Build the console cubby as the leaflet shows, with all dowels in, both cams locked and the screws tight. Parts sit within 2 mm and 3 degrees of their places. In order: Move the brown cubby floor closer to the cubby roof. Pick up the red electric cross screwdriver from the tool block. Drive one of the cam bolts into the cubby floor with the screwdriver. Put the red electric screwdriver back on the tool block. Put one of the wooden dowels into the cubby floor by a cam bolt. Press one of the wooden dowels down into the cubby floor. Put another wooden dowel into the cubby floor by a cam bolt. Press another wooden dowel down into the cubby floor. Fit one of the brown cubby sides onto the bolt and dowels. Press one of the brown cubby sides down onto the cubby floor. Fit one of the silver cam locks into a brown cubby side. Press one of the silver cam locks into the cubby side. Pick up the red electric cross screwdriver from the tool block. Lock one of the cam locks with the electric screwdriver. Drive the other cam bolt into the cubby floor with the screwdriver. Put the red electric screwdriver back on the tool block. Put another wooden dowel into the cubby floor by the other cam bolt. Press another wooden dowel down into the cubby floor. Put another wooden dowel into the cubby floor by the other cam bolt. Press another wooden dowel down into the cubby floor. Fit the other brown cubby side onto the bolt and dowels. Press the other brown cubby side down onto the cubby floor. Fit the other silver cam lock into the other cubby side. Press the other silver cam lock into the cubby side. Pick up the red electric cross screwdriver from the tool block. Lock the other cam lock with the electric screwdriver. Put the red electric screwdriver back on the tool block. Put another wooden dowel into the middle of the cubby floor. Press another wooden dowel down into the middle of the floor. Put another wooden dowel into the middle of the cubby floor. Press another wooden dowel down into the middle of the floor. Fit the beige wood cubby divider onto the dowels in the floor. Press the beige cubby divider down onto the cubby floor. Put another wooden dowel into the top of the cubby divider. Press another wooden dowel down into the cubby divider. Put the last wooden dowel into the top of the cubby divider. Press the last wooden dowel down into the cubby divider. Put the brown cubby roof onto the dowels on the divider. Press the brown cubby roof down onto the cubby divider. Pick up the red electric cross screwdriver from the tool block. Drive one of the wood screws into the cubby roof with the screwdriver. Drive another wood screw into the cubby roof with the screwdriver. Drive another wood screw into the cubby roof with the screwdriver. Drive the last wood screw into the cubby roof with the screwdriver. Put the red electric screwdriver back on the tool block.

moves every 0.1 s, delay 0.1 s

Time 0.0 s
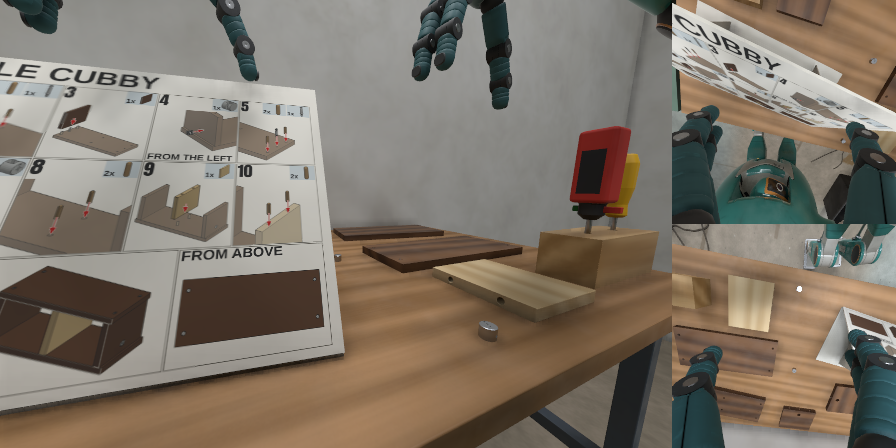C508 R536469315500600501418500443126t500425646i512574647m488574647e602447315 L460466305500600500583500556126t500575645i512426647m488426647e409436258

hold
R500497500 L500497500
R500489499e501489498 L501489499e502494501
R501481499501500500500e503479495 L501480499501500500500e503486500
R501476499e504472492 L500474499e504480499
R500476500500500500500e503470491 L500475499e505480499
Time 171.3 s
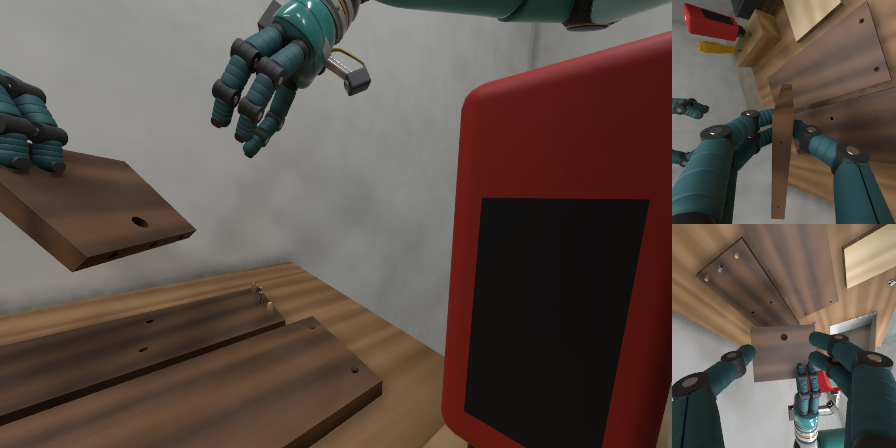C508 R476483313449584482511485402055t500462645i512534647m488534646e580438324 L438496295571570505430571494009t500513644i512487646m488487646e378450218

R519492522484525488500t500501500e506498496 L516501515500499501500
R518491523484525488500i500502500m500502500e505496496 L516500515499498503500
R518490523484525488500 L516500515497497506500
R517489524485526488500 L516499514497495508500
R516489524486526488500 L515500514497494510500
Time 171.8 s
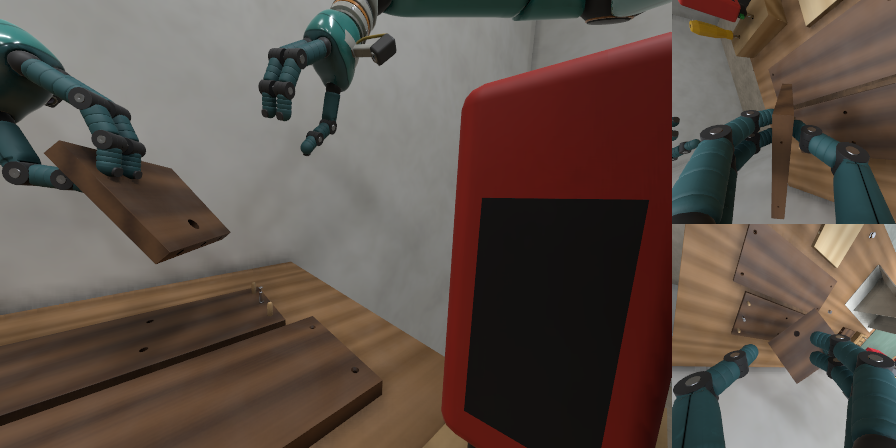C508 R487478325457587476460458419053t500464645i512535647m488535646e584437322 L447496303566575505426566489009t500513644i512487646m488487646e384447228

R515489524486526487500 L515500513496494510500
R515489524487526487500 L515500513496494509500
R517491522487526487500 L514500514497494509500
R521494520488526486500 L514500514497494510500
R522497520489527486500e498496499 L515500513497494510500
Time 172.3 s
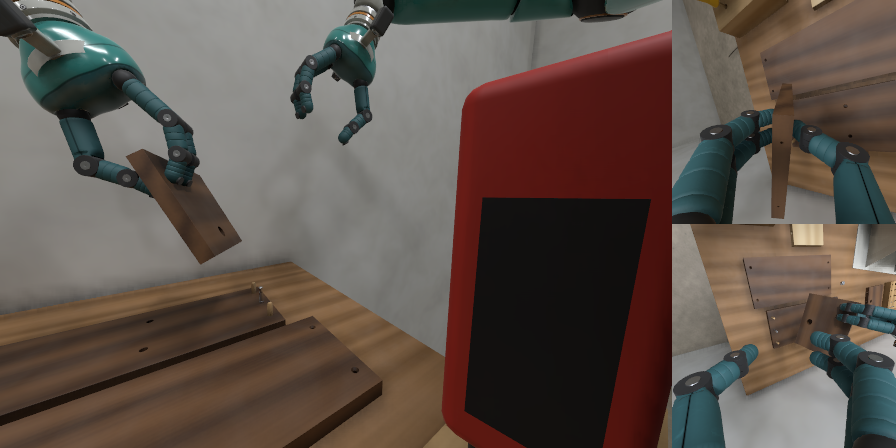C508 R497472338466590472418457462053t500464645i512535647m488535646e582436323 L455497311551586506417551476009t500513644i512487646m488486646e394439238

R521499522489527486500e497495499 L515501513497494509500t500469481i500527485m500528485
R515502524489527486500 L515501513498494509500
R506506524490526485500 L515501513498494510500
R493511521491526484500 L514501513498494510500
R482513516492527485500 L515502513498494510500
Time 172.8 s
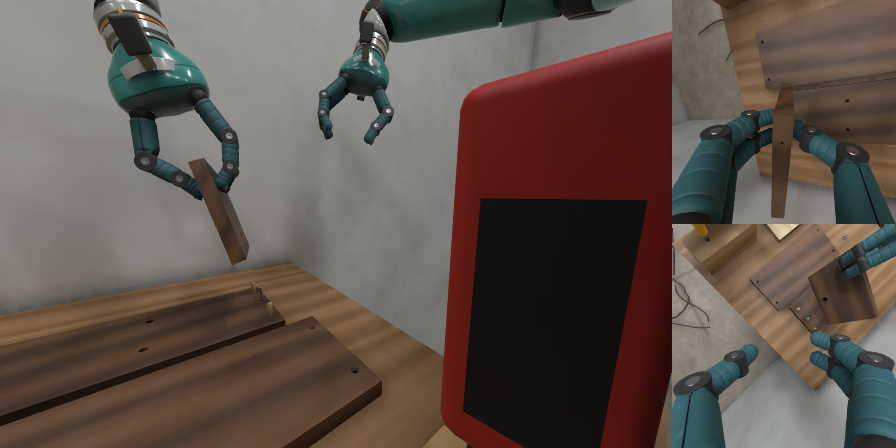C508 R504474350475591467403479516053t500464645i512535647m488535646e578435324 L463498318533594505413533464009t500513644i512487646m488487646e407433248

R475514511492527485500 L514503513499493510500
R473514507493527484500e462494506 L514503513499493509500
R472513504494527484500 L514503512499494509500
R471511503494528484500 L514505511499494509500
R471512502494528484500 L512505510500494509500
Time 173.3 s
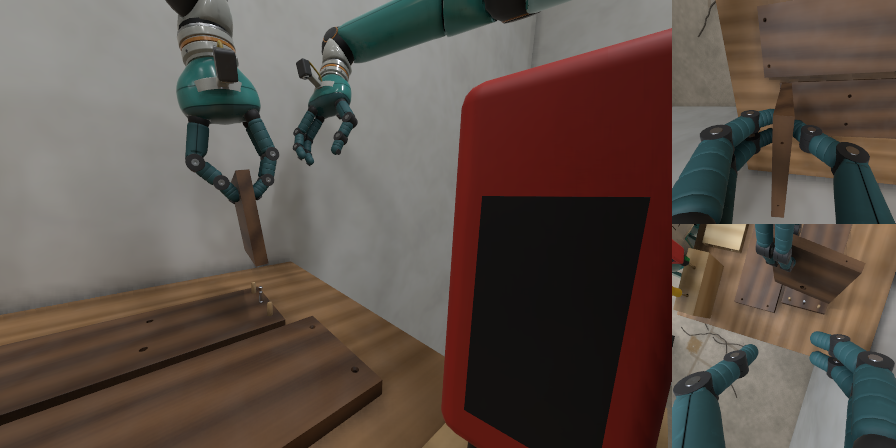C508 R491481355485592463423512563053t500464645i512535647m488535646e558433328 L470500325515599505413516453009t500513644i512487646m488487646e424430256

R471513502495527484500 L509507508500495508500
R471512501496527484500 L506507506500496506500
R470511500497527483500 L503509503500496505500
R470512499497527483500 L501510501
R470512499497526484500 L500510500
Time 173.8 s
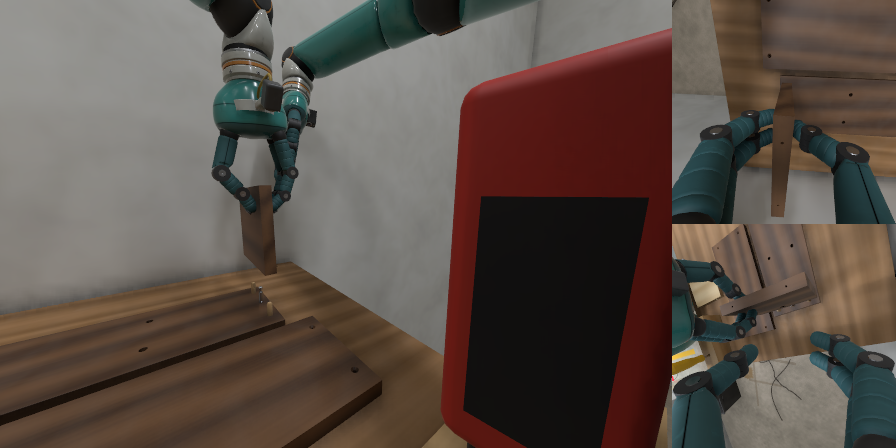C508 R475487356494591460472537589053t500464645i512535647m488535646e535436329 L473505328503600505417505445009t500513644i512487646m488487646e436431261

R470514499498519487500 L500509500
R472516498500512492500 L500507500
R482518498500506496500 L500504500
R495516500 L500502500
R500510500
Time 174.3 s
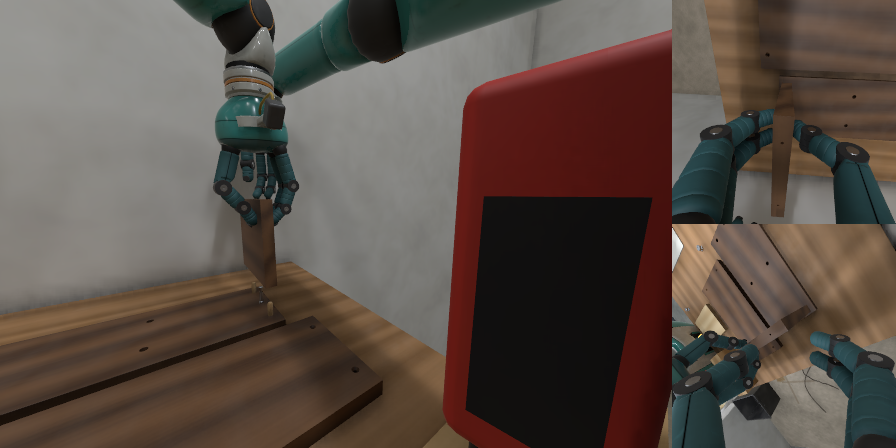C508 R462496355499591458503542591053t500464645i512535647m488535646e514446326 L473509328503600505417505445009t500513644i512487646m488487646e436432262

hold
R500500500
hold
hold
hold
L503502499501499501500
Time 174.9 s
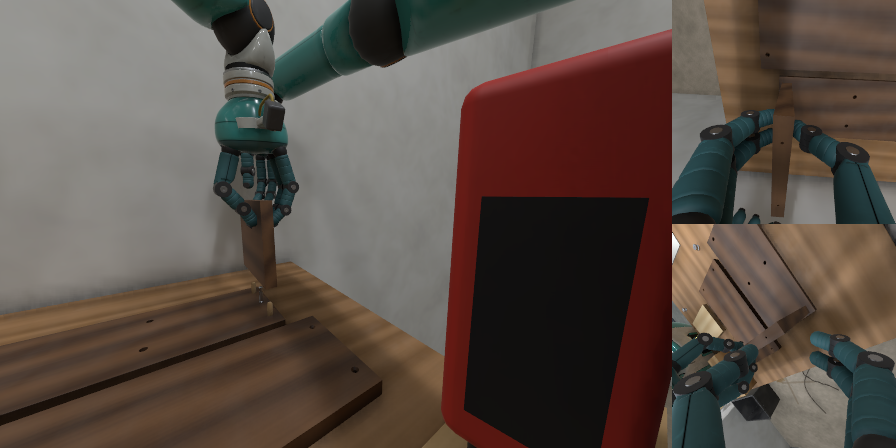C508 R462497355499591458503542591053t500464645i512535647m488535646e515447327 L473509328503600505417505445009t500513644i512487646m488487646e436432262

L505505498501498502500
L504507498
L502507499501499501500
L501508500
L501506500
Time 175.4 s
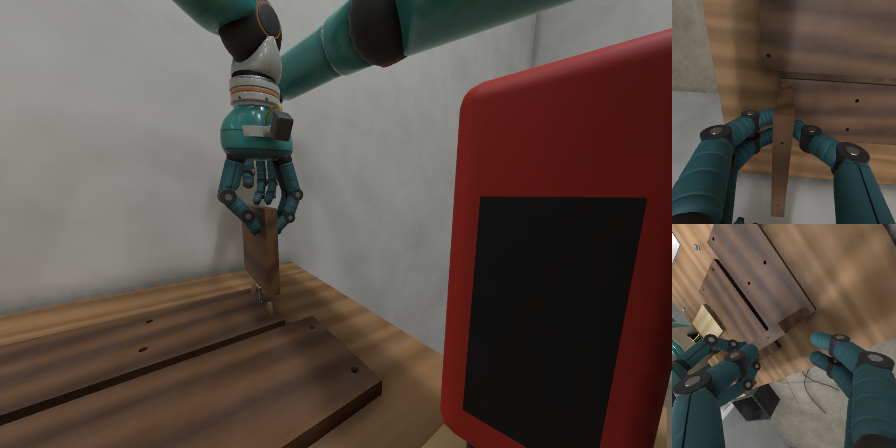C508 R462497355499591458503542591053t500464645i512535647m488535646e515447327 L475512328501600506418504443009t500513644i512487646m488487646e437432262

L500503500
hold
hold
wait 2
L500502500
L499504500500501501500
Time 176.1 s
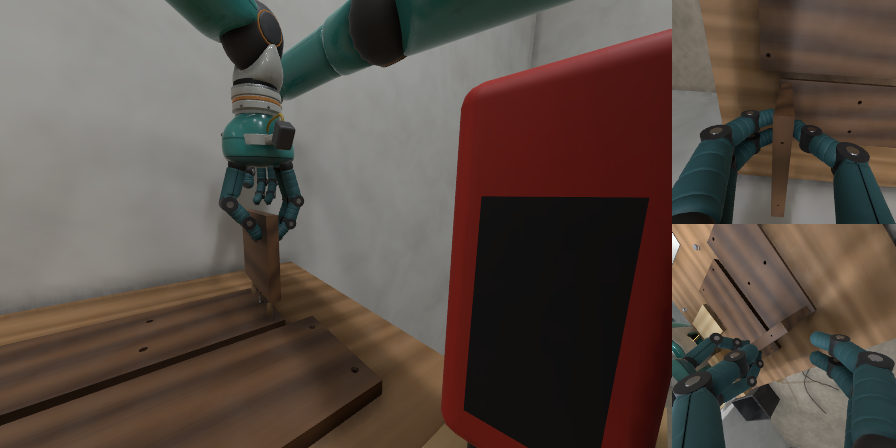C508 R462497355499591458503542591053t500464645i512535647m488535646e515447327 L475514328501600506418504443009t500513644i512487646m488487646e437433262

L499506500
L500506500500500500500
L501506500
L500507500
L500507500
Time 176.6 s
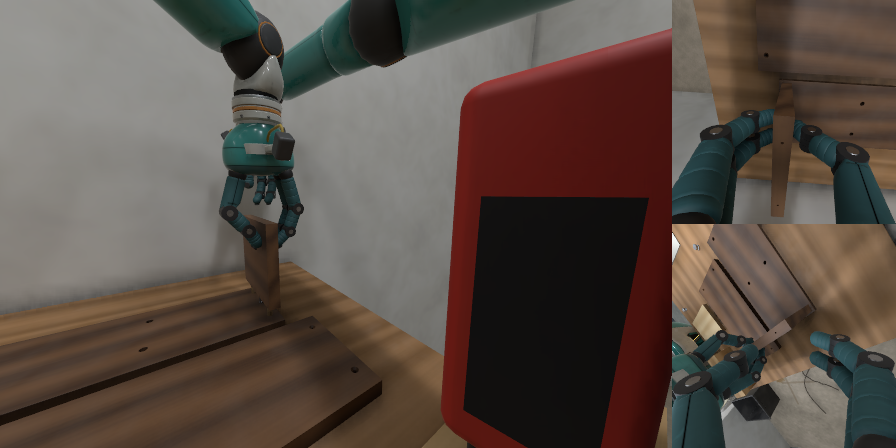C508 R462497355499591458503542591053t500464645i512535647m488535646e515447327 L475517328500600506418504444009t500513644i512487646m488487646e438435263

L500507500
L499509500
L499510500
L499511500
L499512500
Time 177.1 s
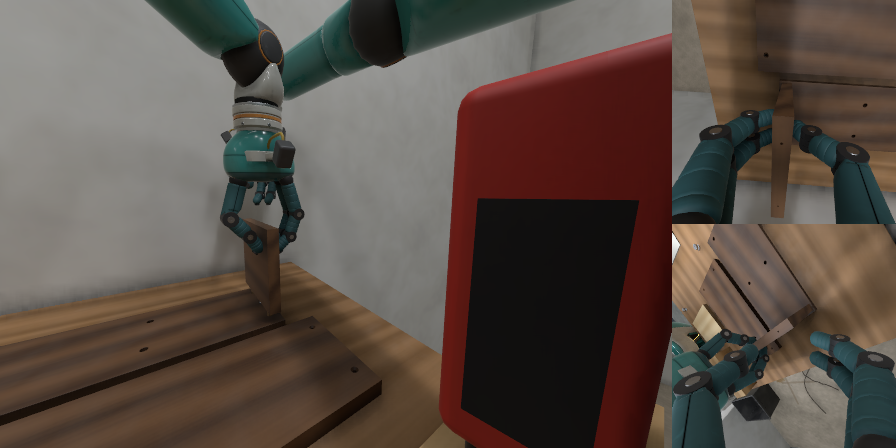C508 R462497355499591458503542591053t500464645i512535647m488535646e514447327 L475519328500600507418504443009t500513644i512487645m488486646e437436264

Lt500468479i500526487m500527486
hold
hold
R499503501 L500508500t500483492i500514495m500515494
R499506502 L500505500t500500501i500501500m500501500
R500507502 L500502500t500501500i500499500m500499500
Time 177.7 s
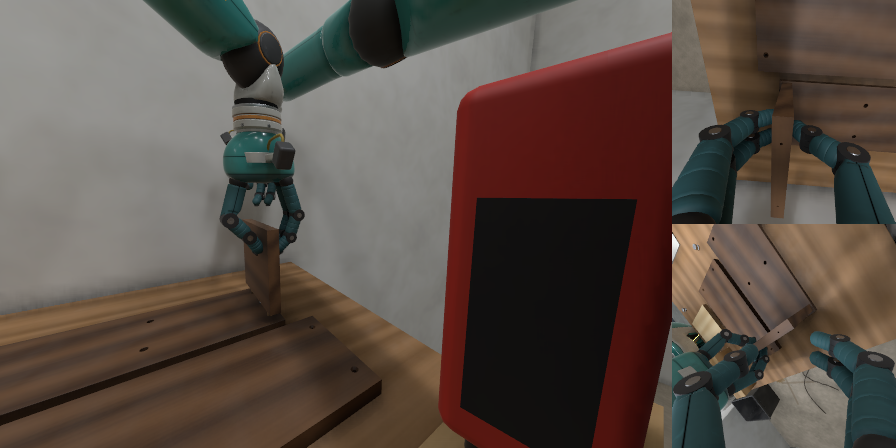C508 R462498355499591458503542591053t500464645i512535647m488535646e514448327 L475519328500600507418504444010t500513644i512486645m488486646e437436264

R500508501 L500500500t500502500i500498500m500498500
R499509500500499500500 Lt500503499i500497500m500497500
R499511500 Lt500506500i500493500m500493500
R499512500 L500504501499500500500t500508501m500493500
R500511501 L500511502497500500500
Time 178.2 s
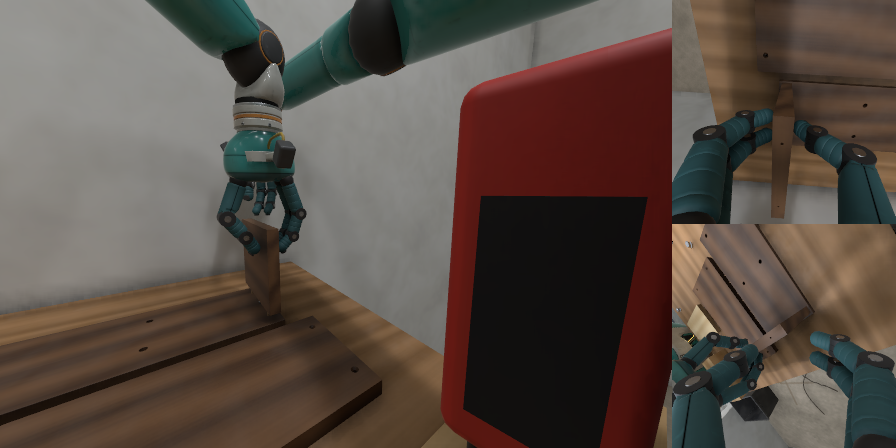C508 R462503355500591458502542591053t500464645i512535647m488535646e515450327 L475519328500600506418504444022t500519644i512480646m488480646e438435264

R500510500 L499519502496500500500i500498501
R500509500500499501500 L499524502496500500500i500499501
R500508500 L499524502
R500507500500500500500 L499523501499501500500
R500506500 L499518500
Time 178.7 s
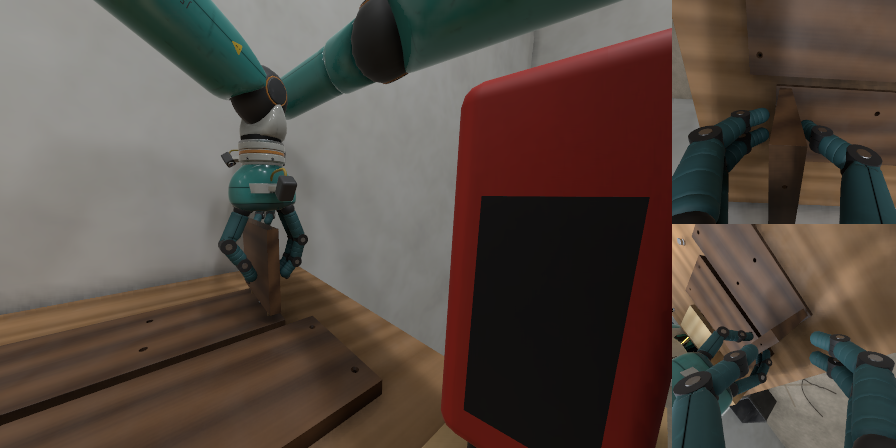C508 R462508355499591458501542591053t500464645i512535647m488535646e515452328 L475530329500600500417500444030t500524645i512477647m488477646e440444267

R500505500 L500514500500500500500
R500504500 L500509500
R500504500 L500505500
R500504500 L500504500
R500505500 L500505500
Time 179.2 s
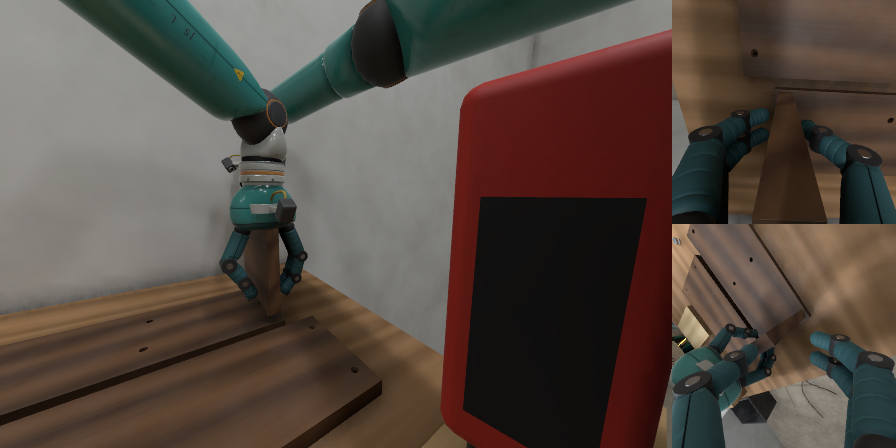C508 R461510356499591458501542591053t500464645i512535647m488535646e515453329 L474535329500600500417500444030t500524645i512477647m488477646e440448268

R500506500 L500507500
R500507500 L500510500
R500509500 L500512499
R500511501 L500514499
R500512501 L500516499
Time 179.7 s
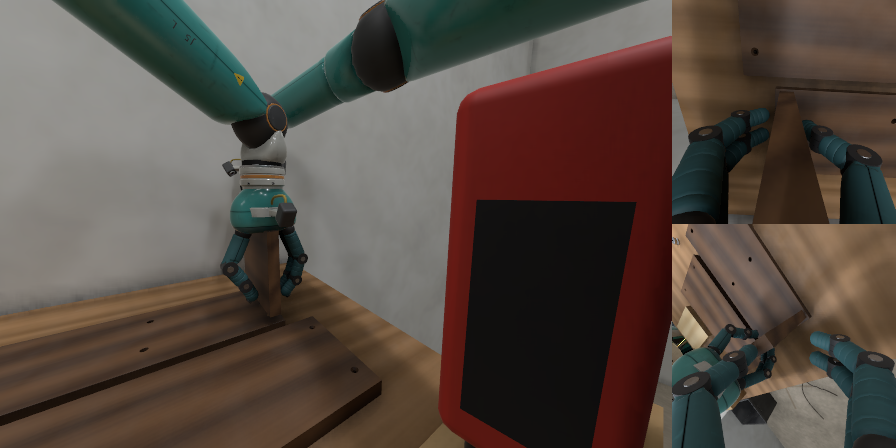C508 R462512356499590457501543590054t500463645i512535647m488535646e516454329 L474536329501600501417501444030t500524645i512477647m488477646e440448269

R500513500 L500517498
R500515500t500501501 L499518498
R500516500 L499520498
R499518501t500502502 L500522498
R499519501 L500523498
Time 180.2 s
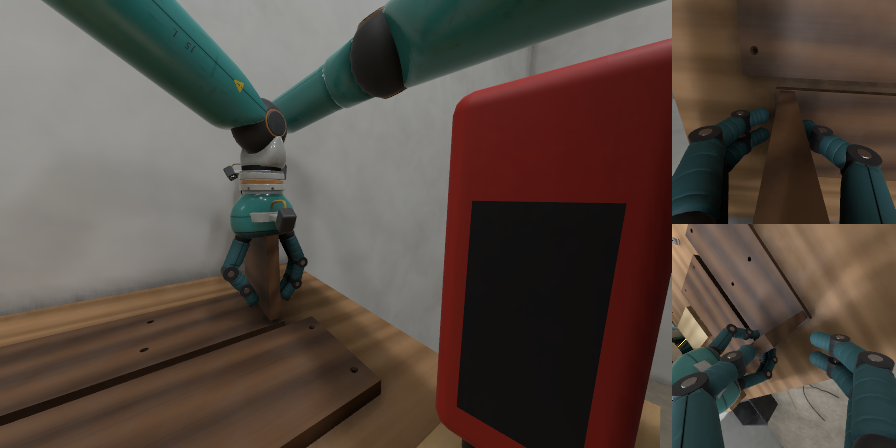C508 R461514356498590456501544590056t500462645i512535647m488535646e515456330 L474538330501600502417502444030t500524645i512477647m488477646e440450269

R499501502500500500500t500504502 L499501502500500500500i500499500
Rt500505501
Rt500505501
Rt500506500
Rt500506500
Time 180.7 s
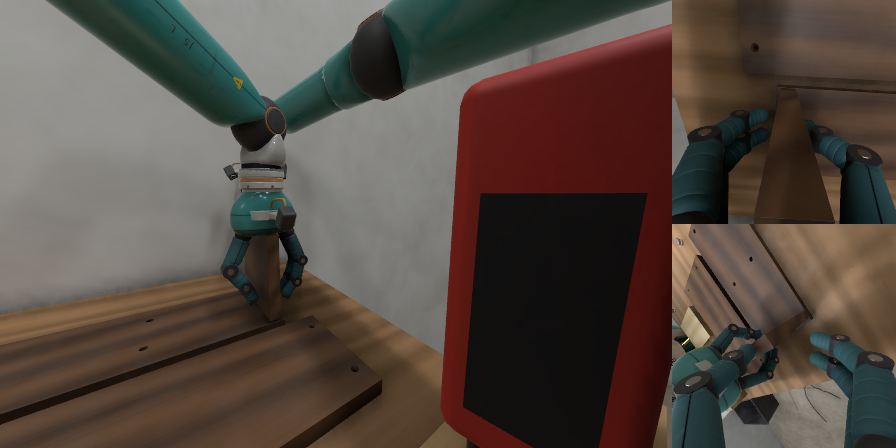C508 R462514355498589455501545589056t500462647i512535647m488535646e515457330 L474537330501600502417502444031t500524645i512476647m488477646e440449269

Rt500506499
R500501503 L500503497
R500499503 L500502495
R499497502t500505499 L500498496
R499494501 L500491499
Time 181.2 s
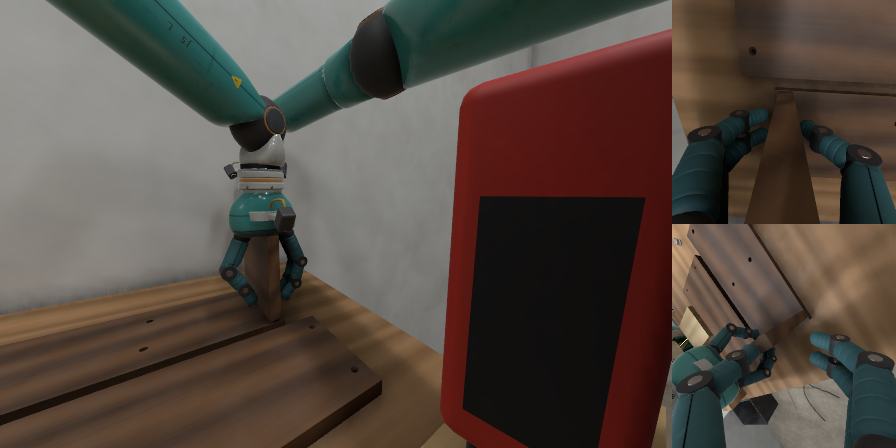C508 R462513356498589455501545589052t500466646i512535647m488535646e515456329 L474537329501600502417502444031t500524645i512476647m488477646e439448268

R500491500t500501499 L501479500
R500489500t500497500 L501468500
R500486500t500496500 L500464500
R500485500 L500462500
R500486500t500498500 L500464500
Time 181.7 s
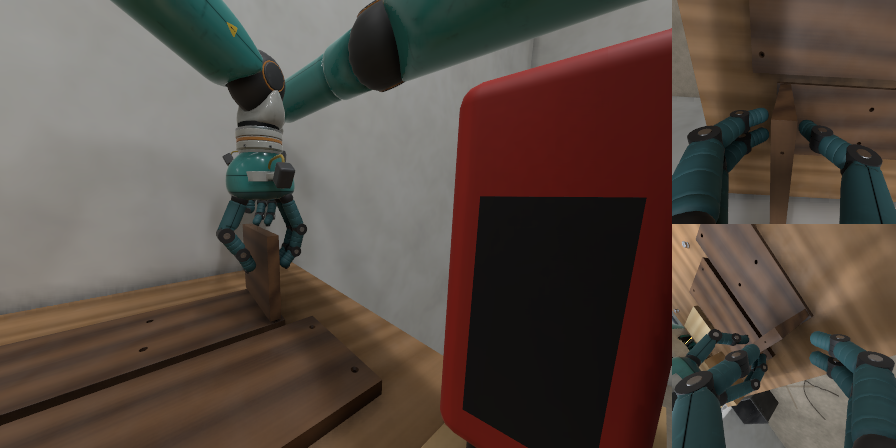C508 R461507356498590456501544590052t500465645i512535647m488535646e515454329 L474523329501600502417502444031t500524645i512476647m488477646e439441266

R500489500 L500468500
R500492500 L500477500
R500494499 L500486500
R500497500 L500494500
hold
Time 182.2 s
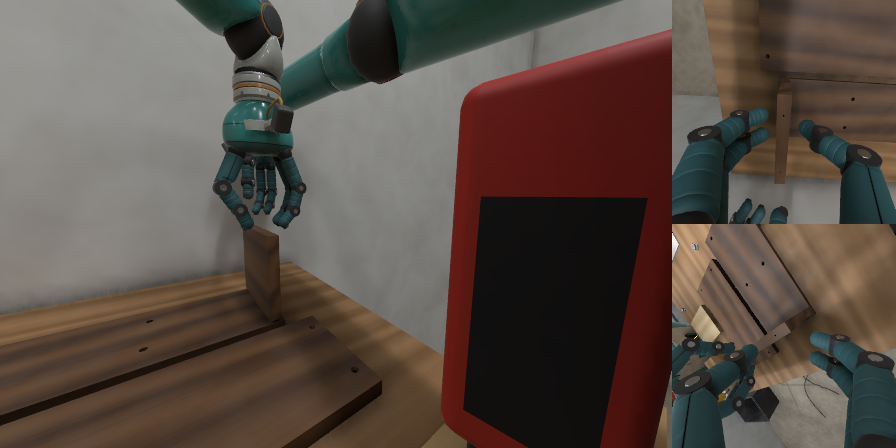C508 R461502356498590456501544590053t500464645i512535647m488535646e514452328 L474509329501600502417502444031t500524645i512476647m488477646e439434263

hold
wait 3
L500502501
hold
L500501500
hold
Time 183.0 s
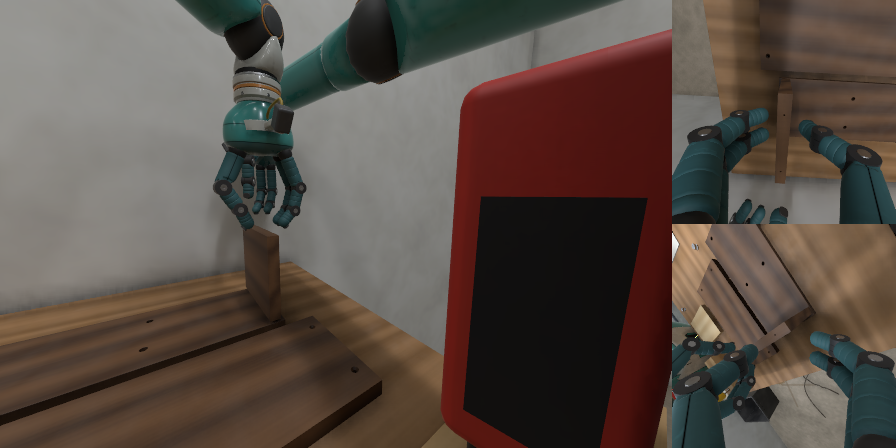C508 R461502356498590456501544590053t500464645i512535647m488535646e514452328 L474510329501600502417502444031t500524645i512476647m488477646e439434263

hold
R500502500 L500504500
R500505500 L500510500
R500507500 L500519500499500500500
R500509500501500499500 L500526500
R500511500 L500531500499500500500
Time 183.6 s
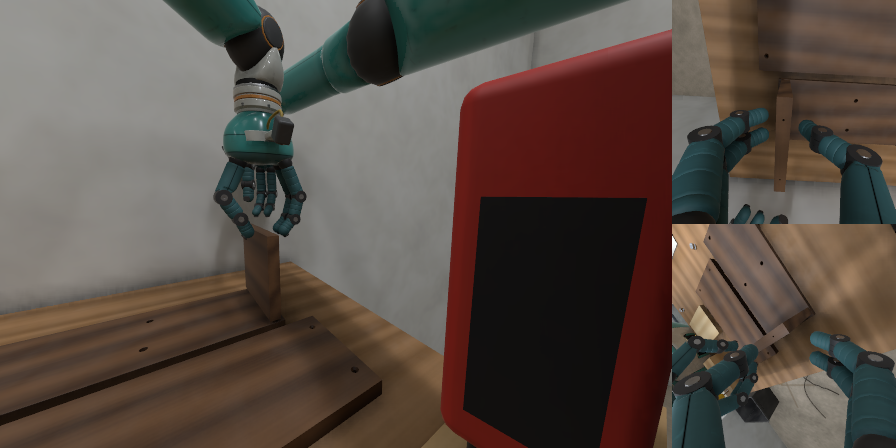C508 R461503356498590456501544590053t500464645i512535647m488535646e514453328 L474514329500600501417501444031t500524645i512476647m488477646e439437264

R500514500502500500500 L500533500
R500514500 L500533501
R500511500501500500500 L500532500499500500500
R500509500 L499527500
R500508500 L500520500
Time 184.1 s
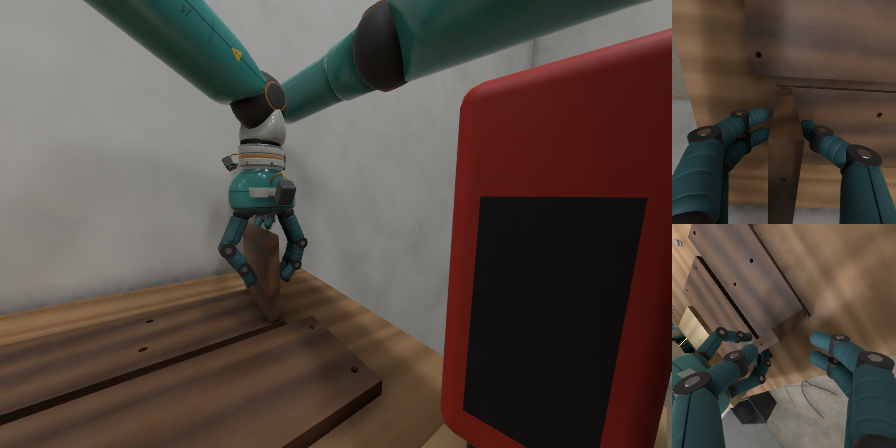C508 R461510356499591458502542591053t500464645i512535647m488535646e516454329 L474532329501600500417500444031t500524645i512476647m488477646e439446268

R500506500501500499500 L500512500
R500504500 L500507500
R500504500 L500504500
R500505500 L500506499
R500505500 L500508499
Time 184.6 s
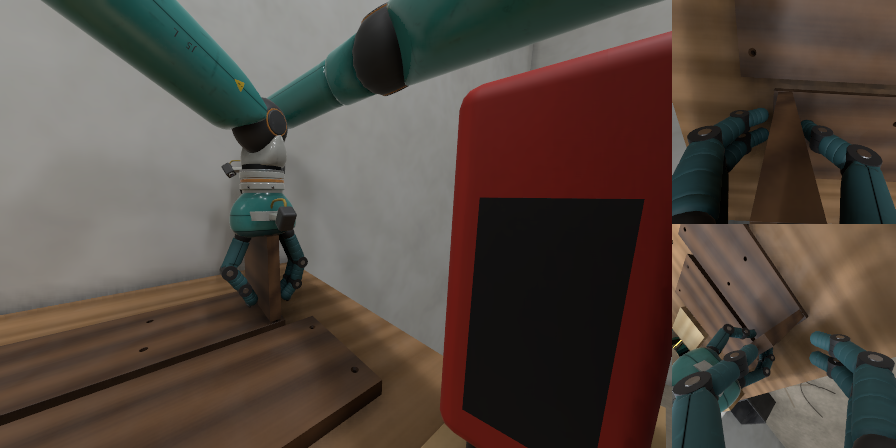C508 R461513356500591459502541591054t500464645i512535647m488535646e516455330 L474537329501600500417500444031t500524645i512476647m488477646e440450269

R500507500 L500510499
R500509501 L500513499
R500512501 L500515499
R499514500t500501501 L500518499
R499516500 L499521498
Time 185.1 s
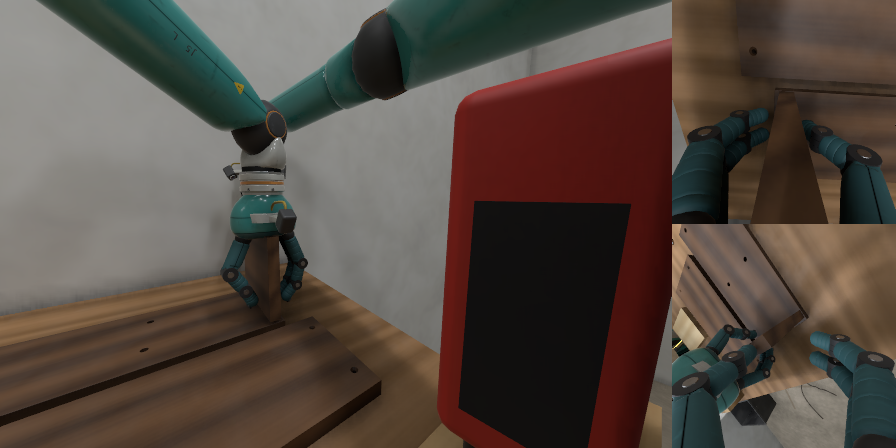C508 R461514357499591458502542591055t500463645i512535647m488535646e516457330 L474538330501600501418501443031t500524645i512476647m488477646e440450269

R499519500501499499500t500502502 L499523498
R499502503500500500500 L499502503500500500500
hold
Rt500504501
L500502499
